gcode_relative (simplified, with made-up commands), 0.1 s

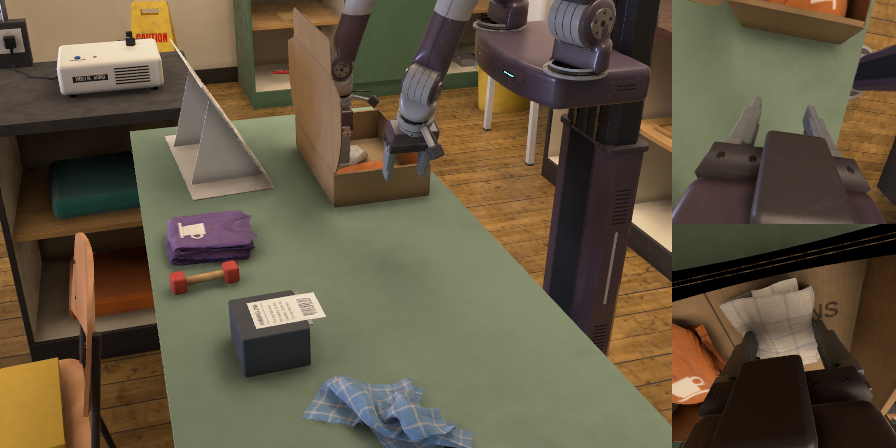R 474 -190 18, 0 0 -100, 3 -100 0, 81. L 443 231 143, 1 -37 -93, -100 1 -1, 60. Base. Camera 935 1665 815, -21 -86 -47, -97 24 -1

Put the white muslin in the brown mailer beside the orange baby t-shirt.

T1 G91 G1 X0.4 Y0.2 Z3.9 A0.0 B0.0 C0.0 S81.5
